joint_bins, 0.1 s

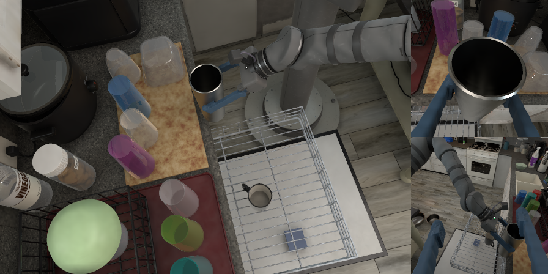R joints 146 68 -99 139 -70 41 -10, 344 -57 1346, 39 84 -38, 92 -32 24, 124. L joints 126 32 -132 124 38 -29 -80, 554 0 1076, 57 -59 -57, -72 -69 0, 77. Camera 820 349 1834, -20 -33 -92, -64 76 -14

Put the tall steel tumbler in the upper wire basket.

128 128 128 128 128 128 128 255 123 141 126 134 122 127 121 138
